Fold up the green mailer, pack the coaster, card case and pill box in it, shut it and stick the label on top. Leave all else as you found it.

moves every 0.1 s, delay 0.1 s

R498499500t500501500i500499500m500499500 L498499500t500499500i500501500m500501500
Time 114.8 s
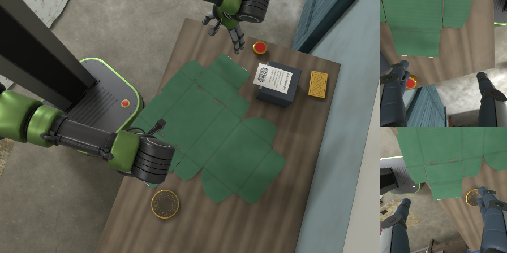C577 R468691281500600500574500433126t500425646i512574647m488574647e402610294 L526707380500600500426500567126t500575645i512426647m488426647e458627386

R498497494500504499500t500509500i500491500m500491500 L502496490500497496500t500491500i500509500m500509500
R498494485500510498500t500512500i500488500m500488500 L507491475499491491500t500488500i500512500m500512500
R497491476500516497500t500511500i500489500m500489500 L511486460498486486500t500489500i500511500m500511500
R496490471500520497500t500510499i500490499m500490499 L513484452497483484500t500489500i500511500m500511500
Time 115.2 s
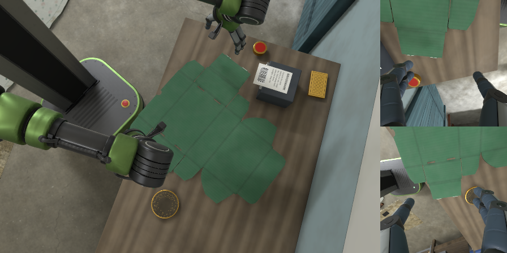C577 R468691279501600500570499429112t500435646i512564647m488564647e401611293 L528706375505600500422504563113t500566646i512436647m488436647e457627385

R495490469500521497500t500511500i500489500m500489500 L511483449497481484500t500489500i500511500m500511500
R495489469500522497500t500511500i500489500m500489500 L509482449496480484500t500489500i500511500m500511500
R495489469501522497500t500512500i500488500m500488500 L506481448495480486500t500489500i500511500m500511500
R494489469501522497500t500511500i500489500m500489500 L503481448494479487500t500489500i500511500m500511500
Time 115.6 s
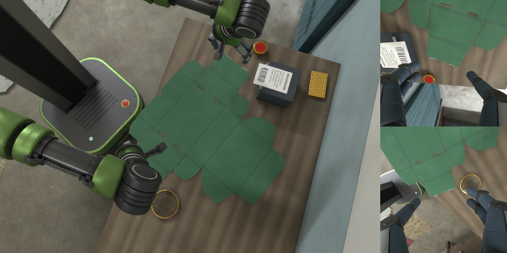C577 R468688269504600499552497415087t500447646i512551647m488551647e397614289 L532701359523597500413521545088t500553646i512448647m488448647e454628381

R493489469501522497500t500511500i500489500m500489500 L499480448494478488500t500489500i500511500m500511500
R492489469502523497500t500511500i500488500m500488500 L495480447494478490500t500489500i500511500m500511500
R491489469502523497500t500512500i500488500m500488500 L491480447493477492500t500489500i500512500m500512500
R489490469503523497500t500512500i500488500m500488500 L487481448492477493500t500496499i500503499m500503499
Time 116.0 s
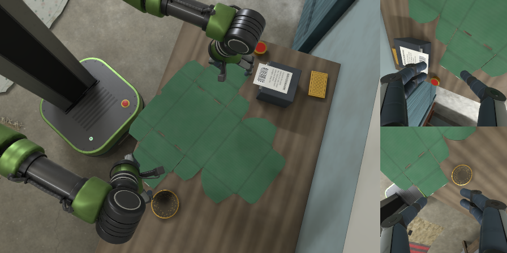C577 R466684259507600500529498404060t500461646i512538647m488538647e392616284 L533695343535594501409534522062t500540646i512461647m488461647e452629376

R488490469503522497500t500512500i500488500m500488500 L483481448491476495500t500485497i500512498m500512498
R488490470503522497500t500513500i500488500m500488500 L478482449491476497500t500497500i500502500m500502500
R488490471504522498500t500513500i500487500m500487500 L474483449491476499500t500486497i500511498m500511498
R487491472504523498500t500502499i500498499m500498499 L470484450491477501500t500503501i500499501m500499501
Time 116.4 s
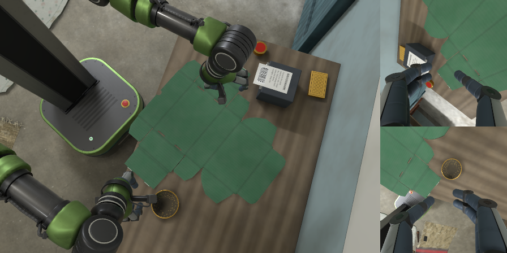C577 R463681249510600501505500400032t500475646i512524647m488524647e387618280 L528689326540592503409540495044t500530645i512469646m488469646e449629372

R486492472505523498500t500510496i500491497m500491497 L465485451491477503500
R485492473505522498500t500505500i500495500m500495500 L461485452491477505500
R485492474506522498500t500509497i500493498m500493498 L457486454492477507500
R484493475506521498500t500516493i500487496m500487496 L454487455492477509500
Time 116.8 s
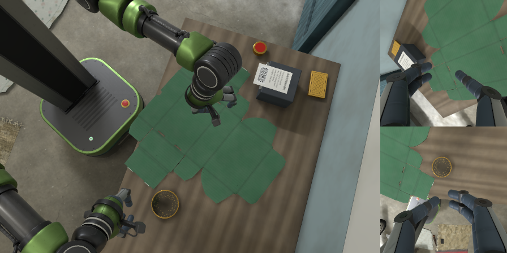C577 R459679240512599504480506402015t500484644i512516646m488516646e382620276 L518684310536593504412536468045t500532645i512469647m488469647e445629368

R484493476506521497500t500499501i500499501m500499501 L450487456492478511500
R484493476506520497500t500503500i500497500m500497500 L447487458493479513500
R483493477507520497500t500492504i500505502m500505502 L445487460494480514500
R483493478507519497500t500495502i500504501m500504501 L443487462494481516500
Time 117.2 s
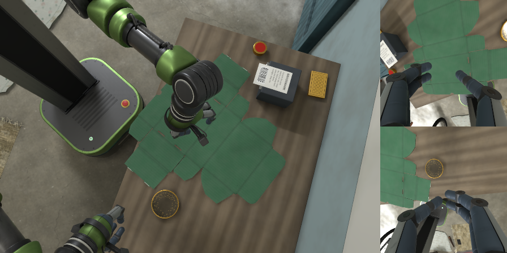C577 R454677232516598507459514410004t500490643i512511645m488511645e377621274 L502680296524597504420522445046t500532645i512469647m488469647e441630365

R483493480508519497500 L441487463495482517500
R483493481507519497500i500502501m500502501 L439486465495483517500
R486494485506515498500t500499501 L450488473496487514500
R491496491 L468492484497492509500
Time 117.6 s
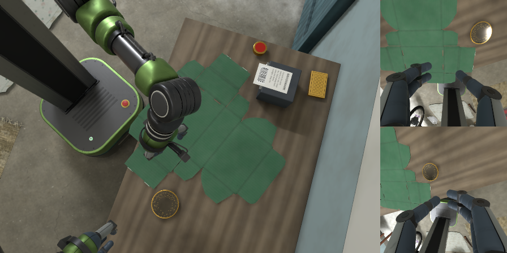C577 R449675225521597512441522422013t500485645i512515646m488515646e371623272 L483676284506600502430505429046t500532645i512469647m488469647e437630362

hold
hold
R500499501500501500500
hold
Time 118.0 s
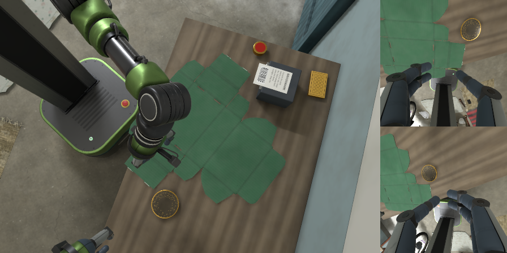C577 R448674224523597513437524426014t500484646i512515646m488515646e370624271 L477675280500600500433500425046t500532645i512469647m488469647e436631362

hold
hold
hold
hold
R499499502 L499499502
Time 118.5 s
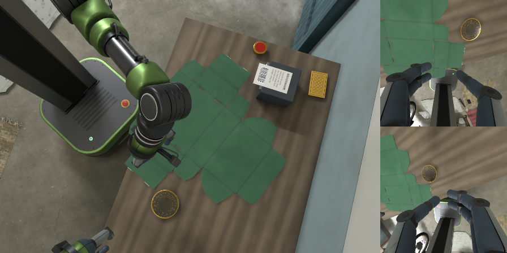C577 R448674224523597513437524426014t500484646i512515646m488515646e369624271 L477675280500600500433500426046t500532645i512469647m488469647e436631362

hold
hold
R499499502
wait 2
B500501500
B500508501
B501521502
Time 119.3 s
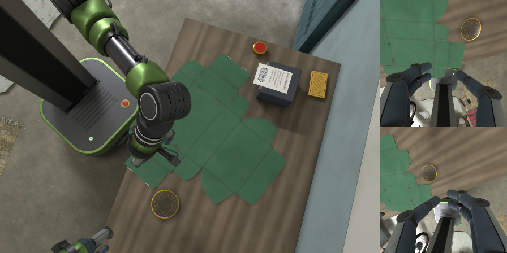C577 R448674224523597513437524426014t500484646i512515646m488515646e369624272 L477675281500600500433500426046t500532645i512469647m488469647e436631362

R501498503 B502536502
B502548503
B502556504
B502559505
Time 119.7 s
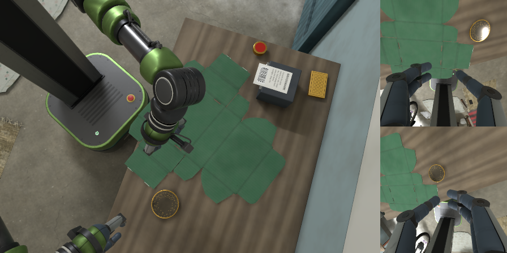C577 R458675234523596513437525426014t500484646i512515646m488515646e380624282 L486675291501600500434501425046t500532645i512469647m488469647e445631372

B503559504
B502555504
B502548503
B501537503
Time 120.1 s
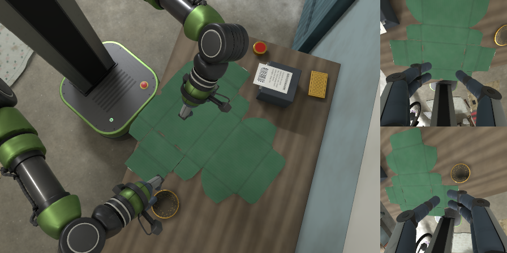C577 R479674255522597513438524425014t500484646i512515646m488515646e398624300 L507675312500600499435500424046t500532645i512469647m488469647e463631392

B501524502
B500510501
hold
hold
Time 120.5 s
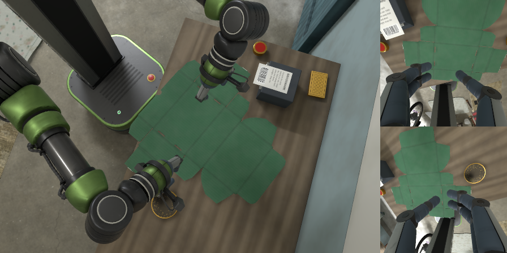C577 R487674264522597513439524425014t500484646i512515646m488515646e407624309 L515675322500600499435499424046t500532645i512469647m488469647e471631401

R498501499 L498500499 B500501500
R501505502e502504499 L501505502e502505499
R502512505e502512499 L502513505e502513499
R502520505e502520499 L502522504e501521499
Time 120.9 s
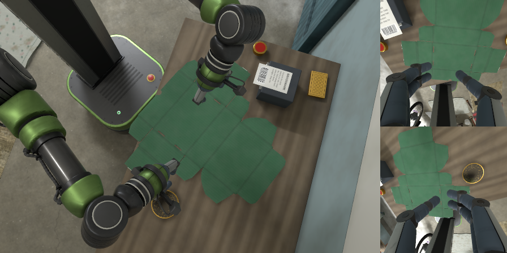C577 R486675262523596514439525425014t500484646i512515646m488515646e407624309 L514675320501600500435500424046t500532645i512469647m488469647e471631401

R500528502e501524499 L500529502e501525499
R498532499e502526498 L498532500e501527499
R498531499e502527498 L498531499e501527499
R498529500e502527498 L499529500e501528499
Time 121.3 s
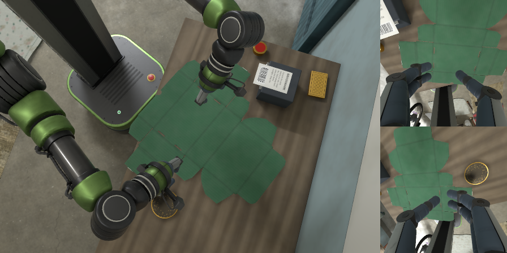C577 R487683264522597513439524425014t500484646i512515646m488515646e407631309 L515684321500600500435500424046t500532645i512469647m488469647e471638401

R499528501e502527498 L499529501e501527499
R500528502e502526498 L500528502e501527499
R500527502e502526498 L500527502e501527499
R500526501e502526498 L500526501e502527498
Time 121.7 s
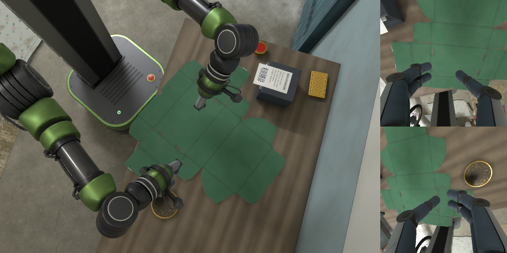C577 R487693263522597513439525425014t500484646i512515646m488515646e407640309 L514694321500600500435500424046t500532645i512469647m488469647e471648401

R499527501e502527498 L499527501e502527498
R499527501e502527498 L499527500e502527498
R499525501e502527499 L499525501e502527498
R500520501e502526499 L500520501e502526498
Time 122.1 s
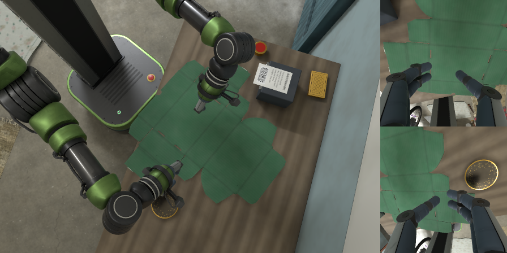C577 R487702263522597513439524425014t500484646i512515646m488515646e407649309 L514702321500600500435500424046t500532645i512469647m488469647e471656401

R500512501e502518499 L500512501e502518498
hold
hold
hold
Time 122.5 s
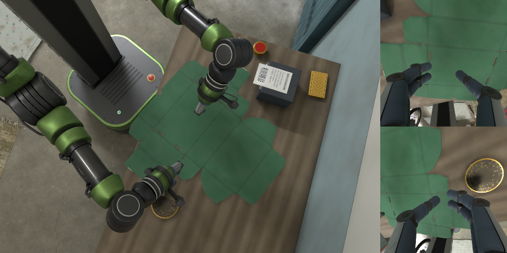C577 R487707263522597513439524425014t500484646i512515646m488515646e407656309 L515707321500600500435500424046t500532645i512469647m488469647e471663401

hold
R500515501501497501500 L500512501
R502529501501494502500 L500524500
R504541501502492503500 L501534499
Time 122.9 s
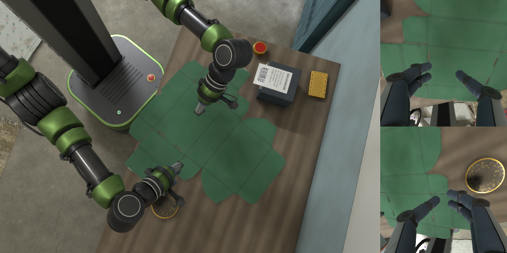C577 R487709263522597514440524424014t500484646i512515646m488515646e407656309 L514709321500600500435500424046t500532645i512469647m488469647e471663401

R505543501502492504500 L501537499
R503538502502493503500 L501536499
R502531503501494502500 L501533500
R501524504500495501500 L500527500
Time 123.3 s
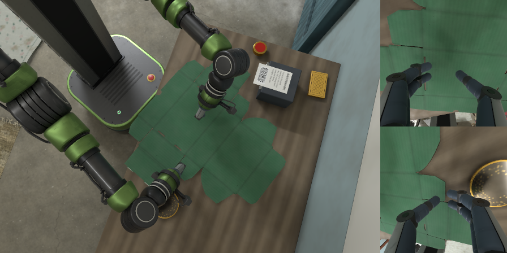C577 R488722263517597518446524420014t500484646i512515646m488515646e413649303 L515721320500600500435500424046t500532645i512469647m488469647e471663401

R500519504500496501500 L499521501
L498516502
L497513503
L497510503
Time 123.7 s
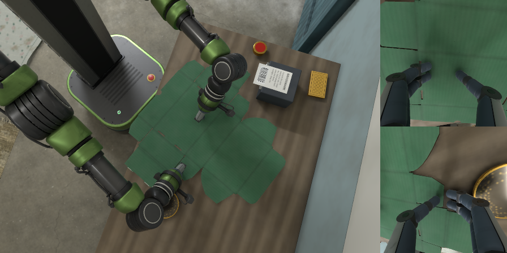C577 R489727264515597519449524418012t500484646i512513646m488513645e418642298 L515727320501600500435500424046t500532645i512469647m488469646e471663400

R499504503m500503502
Ri500502501 L498510503
R499504503i500502502m500504503
Ri500503502 Lm500501501
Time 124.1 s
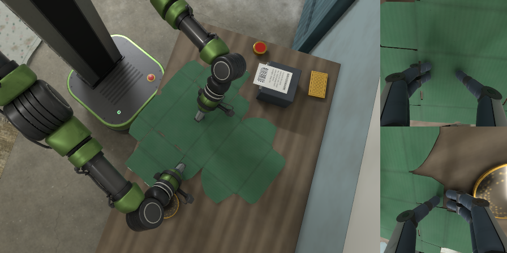C577 R489727264515597519449524417011t500484646i512513645m488512645e419640297 L515727320501600499435500424046t500532645i512468646m488468646e471663400

Rm500505503 Lt500501501
R500504504i500504502m500506503 Li500501500
R502504506 L497511503
R504503509500498500500i500504502m500507503 Li500501501
R506502511i500504502
R506502512501497500500m500506503 Lt500501501
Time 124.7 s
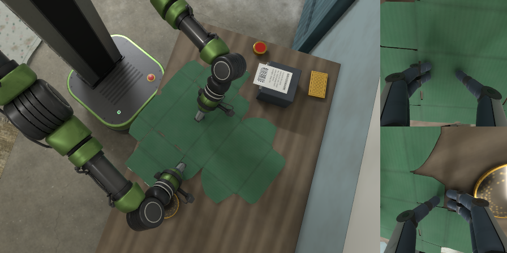C577 R489727264515597518449523417013t500484646i512514647m488514646e420640297 L515727320501600499435500424046t500532645i512468646m488468646e471663400

R505502510m500505502
Lm500502501
R501502505
Ri500499500m500502501 Lt500502501
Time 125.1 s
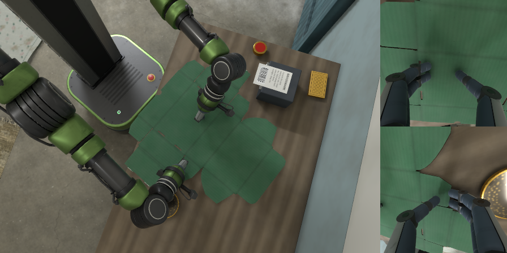C577 R491727266514597519451523416016t500484646i512518648m488517648e421640298 L515727320501600499435500424046t500531645i512468647m488468646e471663400

R500501503501499498500i500498500m500501501 Li500502500m500502501
R500500503502498497500i500497499m500500501
R499499503503497496500i500496499m500499500
R499498503503496495500i500494498m500499500 Lm500502501
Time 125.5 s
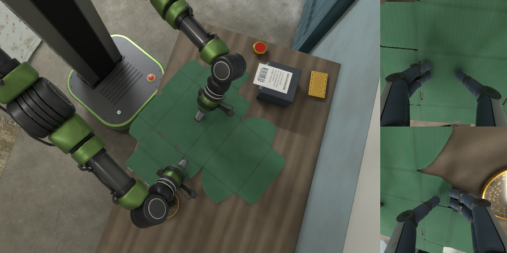C577 R491726267515597519452524416017t500484646i512519648m488518648e420641298 L515727320501600499435500424046t500532645i512468647m488468646e471663400

R498497502501496490500i500493498m500498500 Lt500502501
R497497503499496485500i500492497m500498499 Lt500503501m500503501
R496497503497496480500i500490497m500498499
R496496504496496478500i500489497 Li500502500
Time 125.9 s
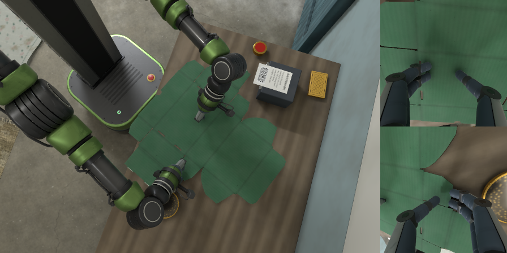C577 R490726267522595521458529414017t500484646i512520648m488516648e418644299 L515727320501600499435500424046t500532645i512468647m488468646e471663400

R496497504495496477500i500488496m500499499
R496497504495497478500i500487496
R497498504495500480500i500486496
R499497505497505484500i500486495m500499500
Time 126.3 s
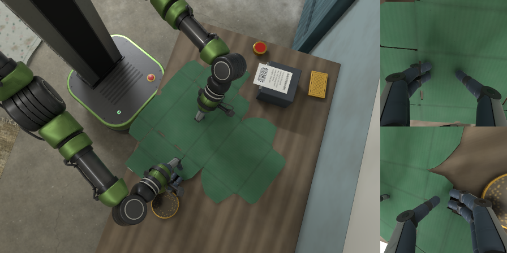C577 R489725267544588518469533411016t500484646i512520648m488515646e408654305 L515727320501600499435500424046t500532645i512469647m488468647e471663400

R501497506500511488500i500486495 Li500503500
R502497506502515491500i500485495
R502497506503512494500
Ri500486495 Lt500504501
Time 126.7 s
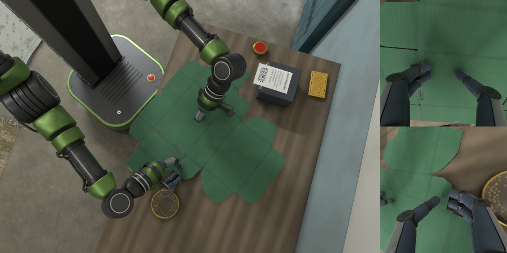C577 R489724267558581511465536413015t500484646i512517647m488515647e401661312 L515727320501600500435500424046t500532645i512469647m488468647e471663400

R502499505
R502501505501501500500i500487495 Lm500504501
R502501505i500487495m500497499 Li500501500
hold
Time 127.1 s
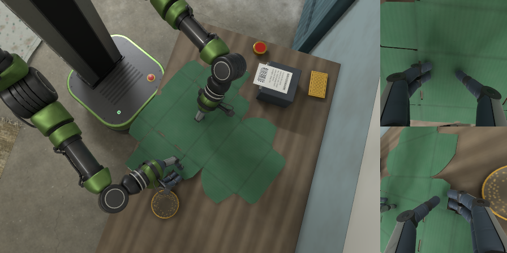C577 R489723267560579508461538416014t500484646i512515646m488516647e399663315 L515727320501600500435500424046t500532645i512470647m488468647e471663400

hold
R504492505503505500500
R507484507506510500500
R513478512509514501500i500487496m500497499
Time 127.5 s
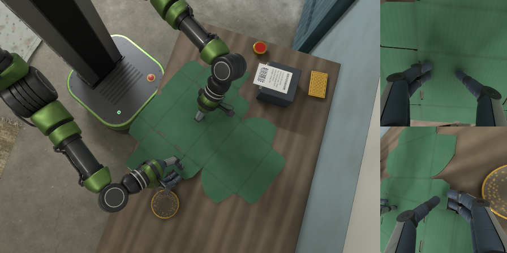C577 R489722267560580507458539418013t500484646i512514646m488515647e398663315 L515727320501600500435500424046t500532645i512470647m488468647e471663400

R518476519510514501500 Li500500501
R523478525509510502500i500493498m500500501 Lt500504501i500500501
R526481531507505502500i500498500m500501501 Lt500504501i500499500
R528488534504502502500i500502502
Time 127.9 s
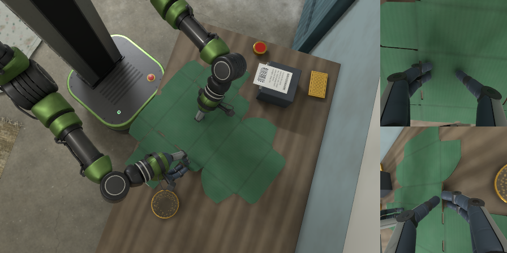C577 R495715273560580506447545428007t500484646i512503642m488513646e397666321 L515727320501600500435500424046t500532646i512471647m488469647e471663400

R529494535i500505503m500501500
R528503534i500506503 Li500498500
R526512532i500506502
R522520527i500507502 Li500498500
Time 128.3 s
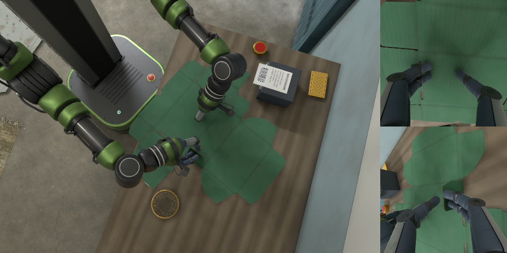C577 R504714283559581507445546430011t500484646i512508645m488516647e399667325 L515727320501600500435500424046t500533646i512470647m488469647e471663400

R518524522
R513524515
R508521510i500502500m500499499
R505514505m500499499 Lm500502501
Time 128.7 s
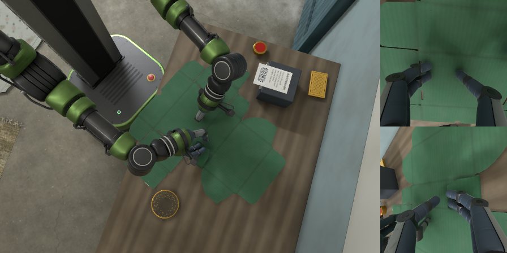C577 R509721290559581507445546430013t500484646i512514647m488515647e401666326 L515727320501600500435500424047t500533646i512469647m488469647e471663400

hold
R501503501 Lt500503501
Rm500501501
R500502501m500502502 Li500501500
hold
R499499500t500495500i500505500m500508503
R493486493500500501500t500487500i500513500m500519502
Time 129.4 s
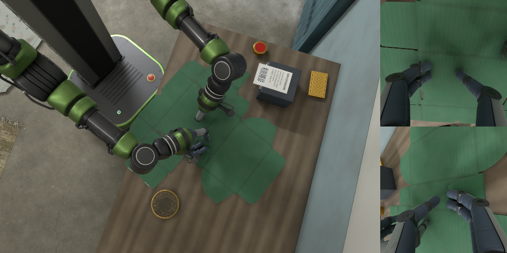C577 R510723291559581507445546430012t500484646i512515647m488512645e402666326 L515727320501600499435500424046t500532646i512469647m488469647e471663400

R486470486500500503500t500484500i500516500m500526502
R480457482500499508500m500525500
R475453484500498514500m500517499
R470461497500498518500m500502499
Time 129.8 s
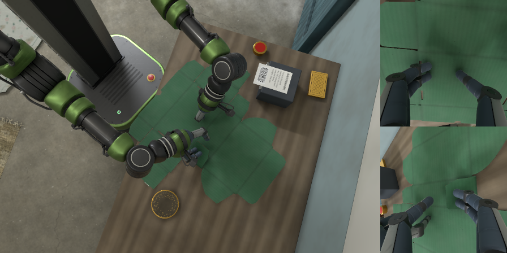C577 R507716288556582507444544430044t500470646i512528647m488534647e400666326 L515727320501600499435500424046t500532646i512469646m488469647e471663400

R465474512499499520500m500493500 Lm500502501
R459490529499501521500m500491500 Lt500503501
R456501542498502520500
R456508550498502518500
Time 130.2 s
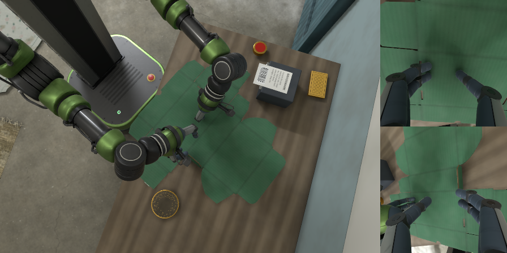C577 R496706289539592507438532429048t500468646i512531647m488534647e398668328 L515727320501600499435500424046t500532646i512469646m488469646e471663400

R458511555498502517500 Lm500501501
R464512559499502515500
R470512563499501513500
R477512567499500511500
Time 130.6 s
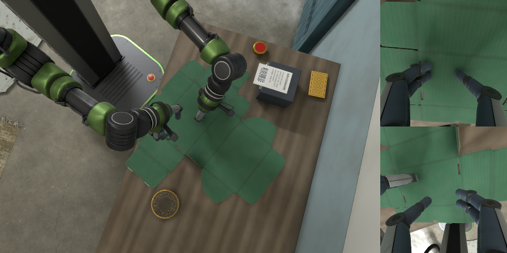C577 R482709306521598504431518430047t500468646i512531647m488532647e389672339 L515727320501600499435500424046t500532646i512469646m488469646e471663400

R482512569499499510500
R486512571499498509500
R488512571499498508500
R494516567500498506500
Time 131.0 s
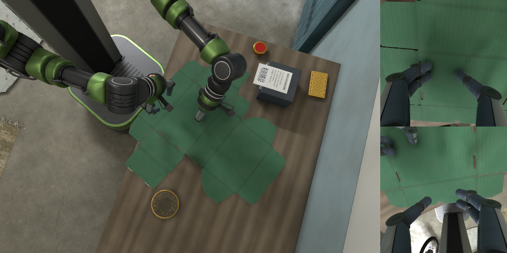C577 R476713328509600503430508429047t500468646i512531647m488532647e380674347 L515727320501600499435500424046t500532646i512469646m488469646e472663400

R500521561500499505500
R506526551 Lt500502501i500500501
R510529540
R511527524501499500500 L496512504
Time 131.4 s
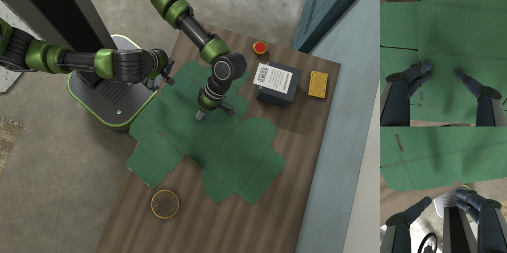C577 R475719348502600502430503428047t500468646i512531647m488532647e377674350 L515727320501600499435500424046t500532646i512469647m488469646e472663400

R509522510
R509514500501498499500 L495512505
R509507495500496499500
R508502494 Li500499500
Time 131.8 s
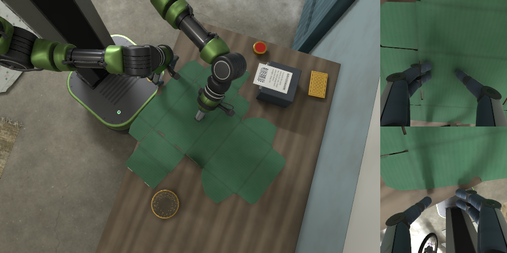C577 R478727354502600502431503428047t500468646i512531647m488532647e379674350 L515727320501600499435500424046t500532646i512469647m488469647e471663400

hold
R503500497499499500500 Lm500500501
R503499498497499502500
R504498498494499504500
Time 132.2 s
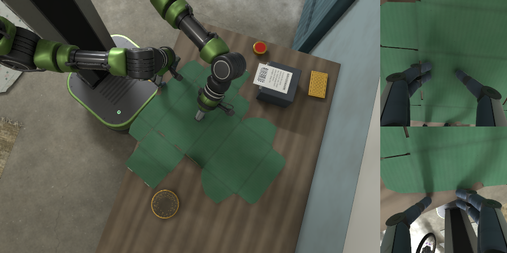C577 R479727353502600503433503426047t500468646i512531646m488532647e381674350 L515727320501600499435500424046t500532646i512469647m488469646e471663400

R504497499491499506500
R505495499490498508500
R505495499489499508500
R505496497491503507500
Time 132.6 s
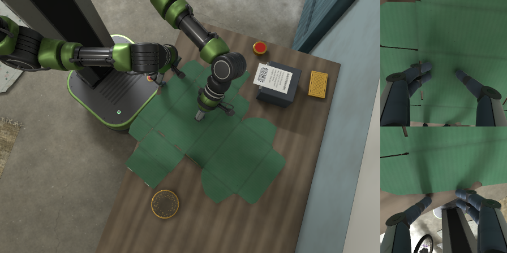C577 R479727353495600496433494426047t500468646i512531647m488532647e384674350 L515727320501600499435500424046t500532646i512469647m488469646e471663401

R505497497494508504500
R504497496496513500500 Lt500502500
R503497497497516496500
R501495499497518492500i500502500
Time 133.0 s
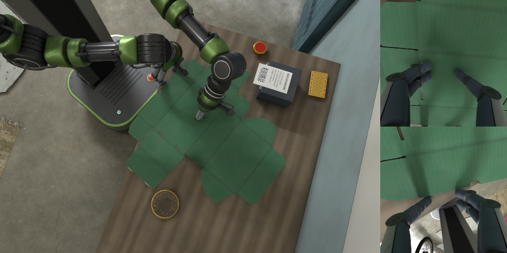C577 R480726353488599489429484431046t500468646i512530647m488532647e388673350 L515727320501600499435500424046t500533646i512469647m488469646e471663401

R499494501497518490500 Lm500499502
R500494500498514491500 Lt500501501
Ri500499500
Ri500499500
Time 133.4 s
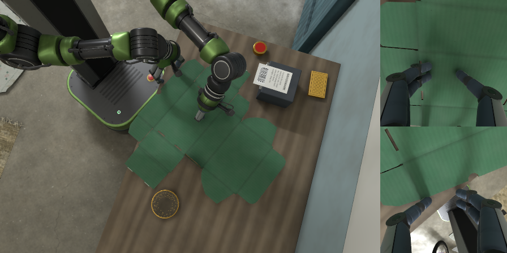C577 R479725354494599489417489445046t500468645i512532647m488532647e382674351 L515727320501600499435500424046t500533645i512469646m488470646e471663400

Lt500501501
Lm500498502
hold
R502498497498502498500t500498500 Li500498500
R501496497495503492500 Lt500501500
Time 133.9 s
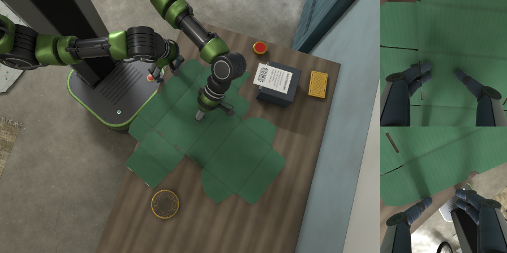C577 R479725354496599489415490447045t500469645i512531647m488532647e381674351 L515727320501600499435500424046t500533646i512469647m488469647e471663400

R501494497491505486500 Li500499500
R501492497487505481500t500497500 Li500501500
R502489497485505478500
R504487496484505477500 Lt500500501
